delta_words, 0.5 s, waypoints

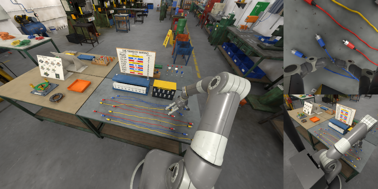R 375 830 538, 1 100 1, -97 1 -25, 18, tips 0 -22 158, 30 125 157, 0 20 160, -30 125 157. Base. Camera 889, 0 74 67, 100 0 0

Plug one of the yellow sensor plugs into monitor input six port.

R left 31 up 23 away 14 cw 34 open 1t500500500i500500500m500500500r500499500 B500500500
